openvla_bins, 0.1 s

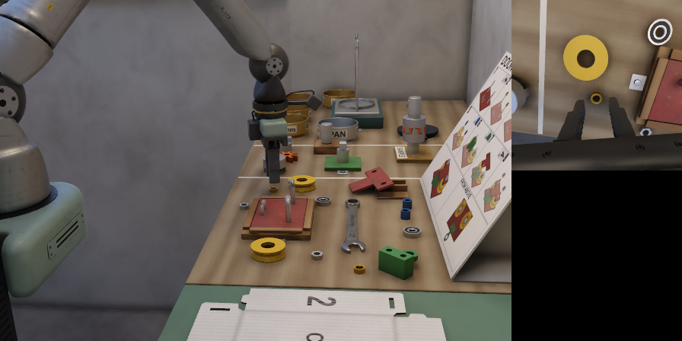R 35 7 1278, 4 94 33, 12 32 -94, 31. Camera 459, -4 -95 -32

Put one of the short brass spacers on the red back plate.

128 134 130 128 128 128 73
